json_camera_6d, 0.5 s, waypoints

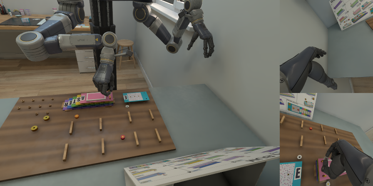R -143 3 674, 5 81 58, -29 57 -77, 3, tips 18 33 107, 19 58 108, 7 43 68, -10 41 61, -21 40 55. L 309 -223 774, -5 80 59, -56 -52 65, 96, tips 15 12 123, 21 -106 124, 4 -106 125, -13 -107 122, -28 -104 102. Base. Camera 1311, 8 -78 -62
{"right": {"position": [-0.143, 0.003, 0.674], "rotation": [0.954, 0.131, -0.269, -0.295, 0.571, -0.766], "gripper": 0.003, "thumb": [0.018, 0.033, 0.107], "index": [0.019, 0.058, 0.108], "middle": [0.007, 0.043, 0.068], "ring": [-0.010, 0.041, 0.061], "little": [-0.021, 0.040, 0.055]}, "left": {"position": [0.309, -0.223, 0.774], "rotation": [-0.829, 0.297, -0.474, -0.557, -0.517, 0.650], "gripper": 0.096, "thumb": [0.015, 0.012, 0.123], "index": [0.021, -0.106, 0.124], "middle": [0.004, -0.106, 0.125], "ring": [-0.013, -0.107, 0.122], "little": [-0.028, -0.104, 0.102]}, "base": [0.000, 0.000, 0.000]}

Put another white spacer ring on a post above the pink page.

{"right": {"position": [-0.143, 0.012, 0.681], "rotation": [0.954, 0.131, -0.269, -0.295, 0.571, -0.766], "gripper": 0.000, "thumb": [0.017, 0.033, 0.106], "index": [0.018, 0.055, 0.107], "middle": [0.007, 0.043, 0.068], "ring": [-0.010, 0.041, 0.060], "little": [-0.020, 0.040, 0.056]}, "left": {"position": [0.309, -0.223, 0.774], "rotation": [-0.829, 0.297, -0.474, -0.557, -0.518, 0.649], "gripper": 0.096, "thumb": [0.015, 0.012, 0.123], "index": [0.021, -0.106, 0.124], "middle": [0.004, -0.106, 0.125], "ring": [-0.013, -0.107, 0.122], "little": [-0.028, -0.104, 0.102]}, "base": [0.000, 0.000, 0.000]}
